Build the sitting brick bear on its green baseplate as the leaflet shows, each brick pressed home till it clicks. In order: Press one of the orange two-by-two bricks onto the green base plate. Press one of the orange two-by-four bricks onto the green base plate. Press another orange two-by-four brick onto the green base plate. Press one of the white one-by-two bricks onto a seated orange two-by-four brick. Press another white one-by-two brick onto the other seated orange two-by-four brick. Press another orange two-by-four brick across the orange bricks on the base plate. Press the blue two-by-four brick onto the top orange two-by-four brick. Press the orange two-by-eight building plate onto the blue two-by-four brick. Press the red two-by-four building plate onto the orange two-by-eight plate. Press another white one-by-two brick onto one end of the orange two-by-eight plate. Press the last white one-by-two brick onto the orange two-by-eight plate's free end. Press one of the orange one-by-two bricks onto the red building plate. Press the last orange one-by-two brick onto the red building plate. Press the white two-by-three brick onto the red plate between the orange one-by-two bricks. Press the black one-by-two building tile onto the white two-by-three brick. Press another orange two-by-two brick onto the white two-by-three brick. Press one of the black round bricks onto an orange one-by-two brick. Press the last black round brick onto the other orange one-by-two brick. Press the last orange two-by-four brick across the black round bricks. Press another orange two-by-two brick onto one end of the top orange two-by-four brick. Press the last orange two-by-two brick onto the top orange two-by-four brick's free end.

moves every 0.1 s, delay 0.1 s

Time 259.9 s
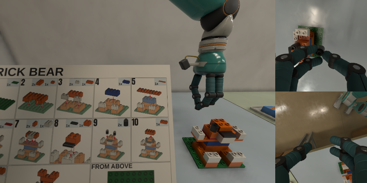C523 R583516226500600499403500524034t500474645i512525647m488524646e608459156 L555532310501599488488512598003t500510645i512485647m488496643e488439318 E545523

L533496466500483500500e529496476
L527505472500487499500e525502479
L517515484500492499500i500515494e517509488
L506520494e509512496
L500516499e504509501
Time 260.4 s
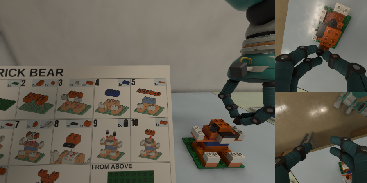C523 R583516226500600499403500524034t500474645i512525647m488524646e608459156 L567537298504599489467512594003t500510645i512486647m488496643e500442309 E545523

L500504500e501502501
Le500500501
hold
L499500501499500500500
L496501502497500502500
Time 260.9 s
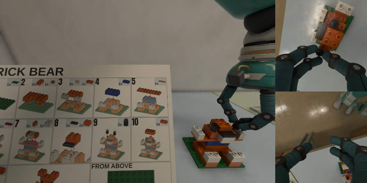C523 R583516226500600500403500524034t500474645i512525647m488524646e608459156 L567537298504599488468513594003t500510645i512486647m488496643e500442310 E545523

L493503503496500504500
L495505502497500503500
L499505501
hold
hold
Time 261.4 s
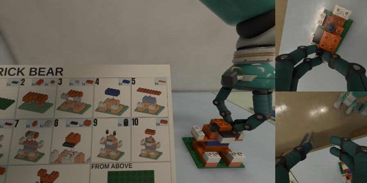C523 R583516226500600500403500524034t500474645i512525647m488524646e608459156 L565539298500599484467515593003t500510645i512486647m488496643e500445311 E545523

hold
L499503500
L500505500
L500506500
L499506500
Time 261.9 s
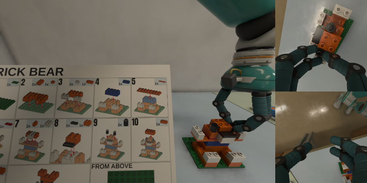C523 R583516226500600500403500524034t500474645i512525647m488524646e608459156 L565540298500599484467515593002t500510645i512486647m488496643e500445311 E545523

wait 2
L499502500
L499500500t500495498i500512495
Lt500498499i500504499
L499500500t500501500i500499500m500499500
Lt500502500i500498500m500498500
Lt500502500i500498500m500497500
hold
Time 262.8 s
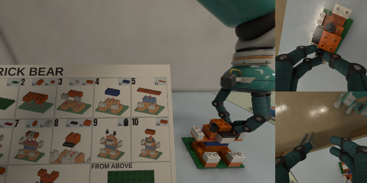C523 R583516226500600500403500524034t500474645i512525647m488524646e608459156 L565540298500599484467515593007t500512644i512483647m488494642e500445311 E545523

L500498500
L500490500t500501500
L501481500t500505500i500497500m500496501
L501476500t500512501i500492500m500486503
L500476500t500511501m500485503
L500485500t500508501m500488503
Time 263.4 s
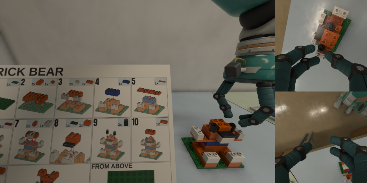C523 R583516226500600500403500524034t500474645i512525647m488524646e608459156 L565532298500599484467515593022t500520645i512478647m488485644e498440311 E545523

L500495500m500493501
Lm500496501
hold
L499500502t500504500i500497500m500496501
L490500512500502500500t500506500i500495500m500494500
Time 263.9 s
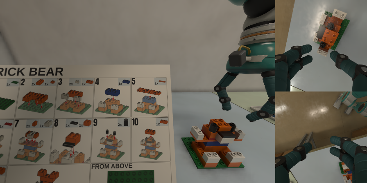C523 R583516226500600500403500524034t500474645i512525647m488524646e608459156 L565529298500599484467515593033t500526646i512475647m488476647e497439311 E545523

L479501524500504500500
L470501534500506500500
L465500539501507500500
L462500540501508501500
L461502537501509501500
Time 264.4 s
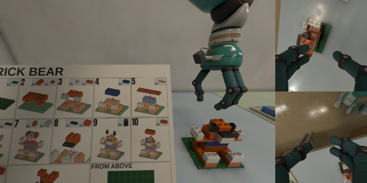C523 R583516226500600500403500524034t500474645i512525647m488524646e608459156 L551529314499599485477514596044t500531646i512470647m488470647e483438321 E545523

L456504528501510500500
L450506520501510500500e461492513
L447507515501511500500e459492510
L448507513501512500500e458495509
L448507514501512500500e456498508
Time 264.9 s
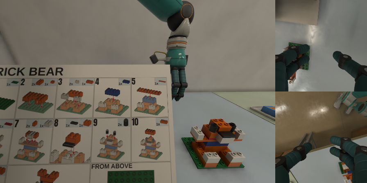C523 R583516226500600500403500524034t500474645i512525647m488524646e608459156 L525532327497599488496512599044t500531646i512470647m488470647e461435328 E545523

L447509514500512500500e452507509
L448507514501513500500e449508506
L447507513501513500500e449511503
L447507513501513500500e450513500
L448507514501513500500e451508495
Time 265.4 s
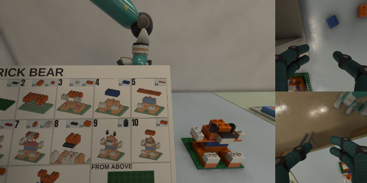C523 R583516226500600500403500524034t500474645i512525647m488524646e608459156 L496536335495599490520510597044t500531646i512470647m488470647e433440330 E545523

L448507514501514499500e451509491
L448507514501514499500e451512488
L447508514501513500500
L447508514501513500500
L448507513500513499500
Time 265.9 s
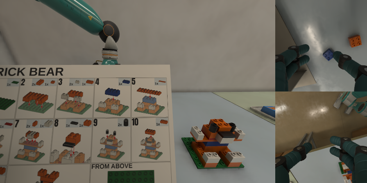C523 R583516226500600500403500524034t500474645i512525647m488524646e608459156 L467540343495600494544508589044t500531646i512470647m488470647e407445323 E545523

L448507514500513499500
L447508514501513499500
L447508514501512499500
L447507514501511499500
L447507514501511500500
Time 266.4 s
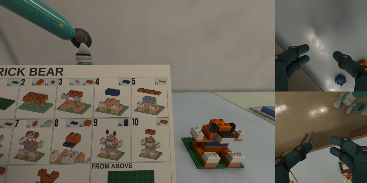C523 R583516226500600500403500524034t500474645i512525647m488524646e608459156 L438544351496600496564506577044t500531646i512470647m488470647e390447311 E545523

L447507514501511500500
L447507514500511499500
L447507515500510499500
L448507514501509500500
L451507513501507500500e500497499
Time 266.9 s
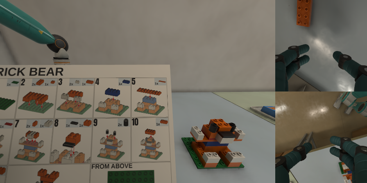C523 R583516226500600500403500524034t500474645i512525647m488524646e608459156 L409548359497600497577504563044t500531646i512470647m488470647e384447305 E545523

L457508512500506500500e505497505
L469512509500504500500e508499509
L483515505501503500500
L493511502
L498504501
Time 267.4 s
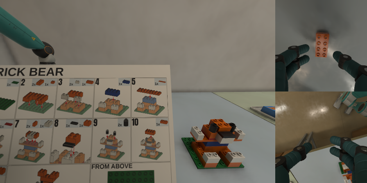C523 R583516226500600500403500524034t500474645i512525647m488524646e608459156 L393554363497600498582504557044t500531646i512470647m488470647e387447308 E545523

hold
hold
hold
hold
L502511499
L504521498500499500500
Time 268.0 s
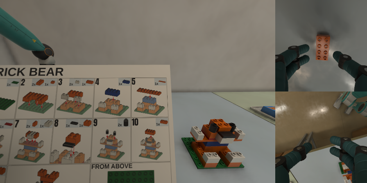C523 R583516226500600500403500524034t500474645i512525647m488524646e608459156 L392557363497600498583503556044t500531646i512470647m488470647e388448310 E545523

L503523499
L501518500
L500510500
hold
hold
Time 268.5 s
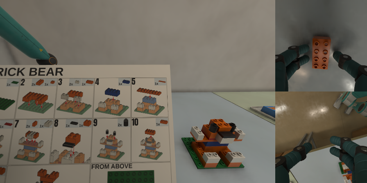C523 R583516226500600500403500524034t500474645i512525647m488524646e608459156 L393565363497600498582504557044t500531646i512470647m488470647e392450314 E545523

Lt500495500i500505500m500504500
Lt500488500i500513500m500512500
Lt500488500i500513500m500512500
Li500504499m500508500
Lt500491496i500507497m500506498
Lt500478490i500517493m500515494
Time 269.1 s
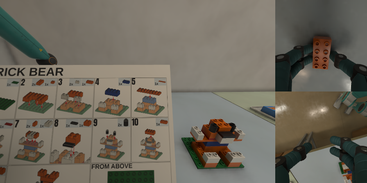C523 R583516226500600500403500524034t500474645i512525647m488524646e608459156 L393564363497600498582503557028t500523647i512478647m488478647e392450314 E545523

Lt500468482i500527488m500525489
Lt500468483m500525489
Lt500468483i500528488m500527489
hold
Lm500527488
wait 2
L504485499
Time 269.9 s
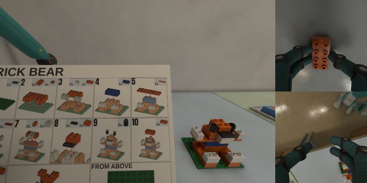C523 R583516226500600500403500524034t500474645i512525647m488524646e608459156 L393564363497600498582503557025t500521645i512479646m488478646e392450314 E545523

L510472497500499500500
L526474493500497500500
L543484488499496500500
L552489487499495500500
L553490486499493500500
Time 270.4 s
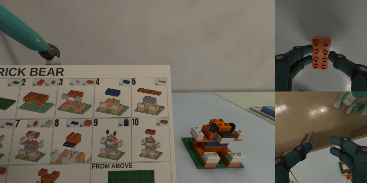C523 R583516226500600500403500524034t500474645i512525647m488524646e608459156 L407554359497600498579504561025t500520645i512479646m488478646e388446308 E545523

L552490486500492500500
L551491485500492500500
L552491485499492499500
L553491486499491499500
L553491486499490500500
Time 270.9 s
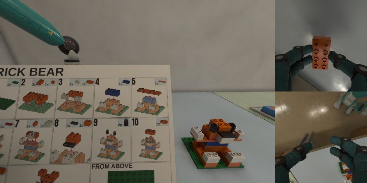C523 R583516226500600499403500524034t500474645i512525647m488524646e608459156 L432549352497600497571504570025t500520645i512479646m488478646e391447311 E545523

L551491486499490500500
L552491485499490500500
L552490485500490500500
L552490486500490500500
L552491486499490499500
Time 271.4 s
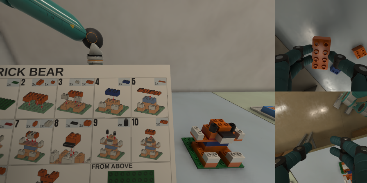C523 R583516226500600499403500524034t500474645i512525647m488524646e608459156 L464543343498600496555504583025t500520645i512479646m488478646e405450323 E545523

L552491486499489499500e536501518
L551490486500489500500
L551490486500489500500
L552492485499490500500
L551491486500490500500
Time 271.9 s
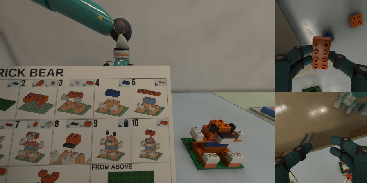C523 R583516226500600499403500524034t500474645i512525647m488524646e608459156 L489539336499600495539505592025t500520645i512479646m488478646e422451331 E545523

L552490486500490499500
L552490486500490499500e547498505
L552490485500490500500
L551491483500491500500
L550491481500491499500
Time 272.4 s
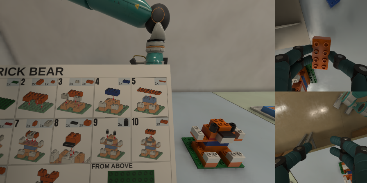C523 R583516226500600499403500524034t500474645i512525647m488524646e608459156 L517533328500600494521506598025t500520645i512479646m488478646e447451335 E545523

L548493477500492499500
L547494474500492500500
L544496469500493500500
L540498465500493499500e542498484
L535498464500494499500
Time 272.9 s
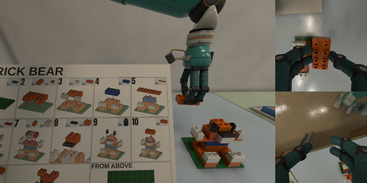C523 R583515226500600499403500524034t500474645i512525647m488524646e608459156 L546529313501600494505506600025t500520645i512479646m488478646e476451328 E545523

L529500466500496499500
L520508475500497500500
L512513485
L505510494
L501503498500500499500
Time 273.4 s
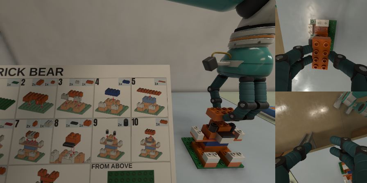C523 R583516226500600499403500524034t500474645i512525647m488524646e608459156 L557533299501600494498506600025t500520645i512479646m488478646e488454323 E545523

hold
L500500500
hold
L499501501500499500500
L498502501499498500500
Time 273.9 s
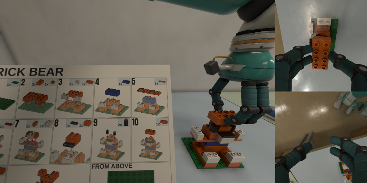C523 R583516226500600500403500524034t500474645i512525647m488524646e608459156 L558533299502600494498506600025t500520645i512479646m488478646e488454323 E545523

L499504501
L500505500
L500504500
hold
Lt500469484m500528487
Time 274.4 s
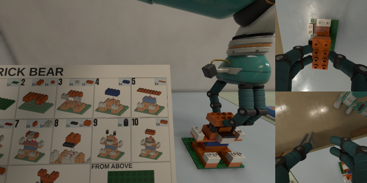C523 R583516226500600500403500524034t500474645i512525647m488524646e608459156 L557535299502600494497506600025t500521645i512479646m488479646e487455323 E545523

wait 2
L500500500
L500499500
hold
L501499500
L501500500
L500501500
L500502500
hold
L500501500501500500500
hold
L500501500500500500500
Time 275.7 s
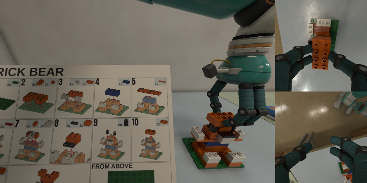C523 R583516226500600500403500524034t500474645i512525647m488524646e608459156 L557535299502600494497506600025t500521645i512479646m488479646e488455323 E545523

L500502500
L500504500
L500506500
L500508500
L500510500
L499511500
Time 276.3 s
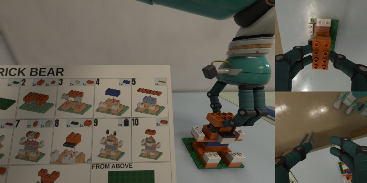C523 R583516226500600500403500524034t500474645i512525647m488524646e608459156 L558535299502600494497506600024t500521645i512479646m488479646e488455323 E545523

L499512500
Lt500468483m500526490
hold
hold
L500505500
L500501500t500475489i500521493m500520493
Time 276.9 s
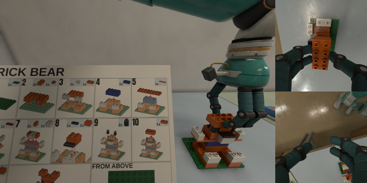C523 R583516226500600499403500524034t500474645i512525647m488524646e609459156 L558536299503600494496506600024t500520644i512479646m488479646e488456323 E545523

L500501500t500491497i500508498m500507498
L500501500t500501500i500499500m500499500
Lt500502500i500498500m500498500
Lt500503500i500497500m500497500
Lt500503500i500497500m500497500
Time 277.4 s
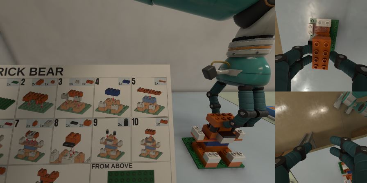C523 R583515226500600500403500524034t500474645i512525647m488524646e608459156 L557536299502600494496506600030t500523645i512476647m488476646e488455323 E545523

Lt500505500i500496500m500496500
Lt500504501
hold
Lt500502501i500499500
L499498500t500501500i500499500
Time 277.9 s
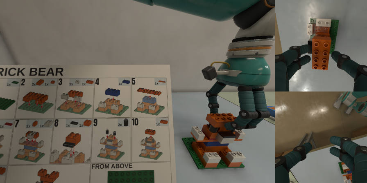C523 R583516226500600500403500524034t500474645i512525647m488524646e608459156 L557536299502600494497506600040t500529645i512472647m488472646e488455323 E545523

L498486503
L495475509t500502500i500497500m500498500
L485480522
L474492536m500498500
L468499544500500501500t500501500
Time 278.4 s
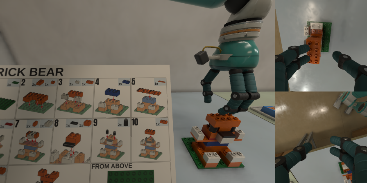C523 R583516226500600500403500524034t500474645i512525647m488524646e608459156 L551528308502600494497506600044t500531645i512470647m488470646e479451327 E545523

L468500545
L468501543
L467503542
L466505540501501501500
L463508539e469500506
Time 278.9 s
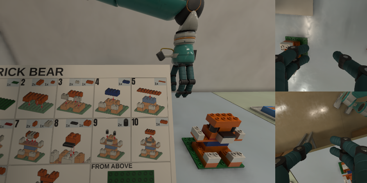C523 R583516226500600500403500524034t500474645i512525647m488524646e608459156 L535528330502600494497506600045t500531645i512469647m488470646e463452333 E545523

L462510536e468500504
L461512533
L459515531
L457519528501500501500
L457519525
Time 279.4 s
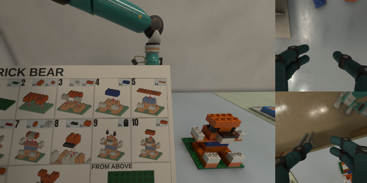C523 R583516226500600500403500524034t500474645i512525647m488524646e608459156 L511536350501600495497505600045t500531645i512469647m488470646e442454335 E545523

L457520523
L457521523
L457521522
L460520520500501501500
L465520518
